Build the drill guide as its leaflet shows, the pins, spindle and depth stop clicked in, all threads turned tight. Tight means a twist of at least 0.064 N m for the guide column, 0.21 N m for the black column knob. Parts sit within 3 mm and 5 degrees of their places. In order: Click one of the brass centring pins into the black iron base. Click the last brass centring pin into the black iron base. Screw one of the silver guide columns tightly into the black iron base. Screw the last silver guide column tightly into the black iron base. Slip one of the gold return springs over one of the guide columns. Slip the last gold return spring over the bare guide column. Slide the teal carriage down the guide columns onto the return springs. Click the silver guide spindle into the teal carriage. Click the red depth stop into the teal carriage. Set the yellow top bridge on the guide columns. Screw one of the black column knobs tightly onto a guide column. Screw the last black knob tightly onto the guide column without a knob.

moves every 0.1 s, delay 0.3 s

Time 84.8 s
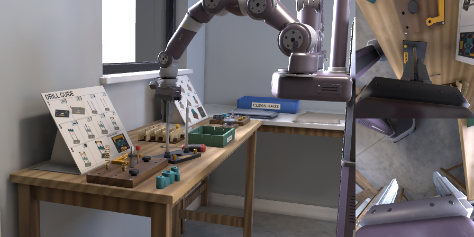C510 R653541753499600500418499558094e637429713 L494578660501600500446500584012e535469636

L503501500500535501500
hold
hold
L500499499500500500500
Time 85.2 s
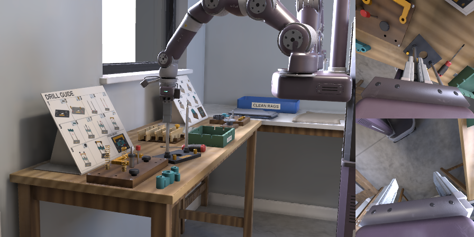C510 R653541753499600500418499558094e637429713 L494578661501600500523500597023e535469637

hold
hold
hold
L500499498501475500500
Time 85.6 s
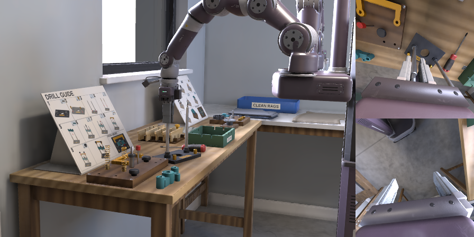C510 R653541753499600500418499558094e637429713 L494578661500600500528500596023e535469637

L500499498501450500500
L501498498500440500500
L501498498500440500500
L501499498500440500500
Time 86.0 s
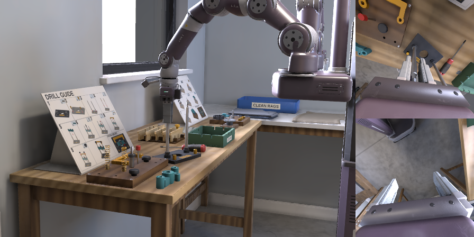C510 R653541753499600500418499558094e637429713 L494578661500600501493499600023e535469636

L500499499500439501500
L500499499500439501500
L501499499501439500500
L501500498501439500500
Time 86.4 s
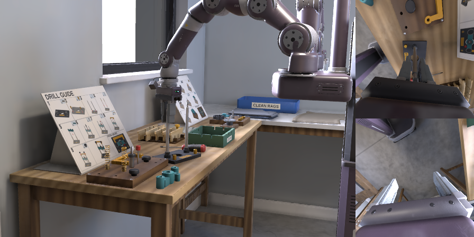C510 R653541753499600500418499558094e637429713 L494578661500600500418500558023e535469636

L501500498500439500500
L501499499500439500500
L500499499501439500500
L500499499501439500500
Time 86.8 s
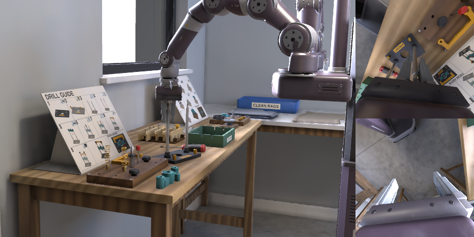C510 R653541753499600500418499558094e637429713 L494578660499600500404499472023e535469636

L500499499500439500500
L501499499500439500500
L501499499501440501500
L501499499501440501500
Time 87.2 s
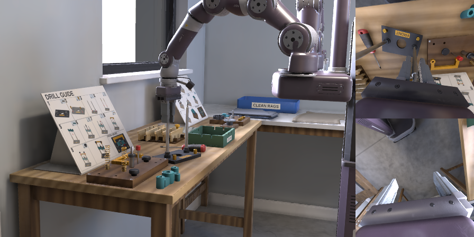C510 R653541753499600500418499558094e637429713 L494578661500600499462499408023e535469636

L500499499501439500500
L500500499501439500500
L500500499500440500500
L501499499500439500500
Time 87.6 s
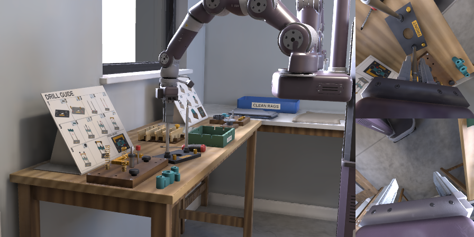C510 R653541753499600500418499558094e637429713 L494578661500600500548500412023e535469636

L501499499500439500500
L501499498501439501500
L501499498501440501500
L501499499501440500500
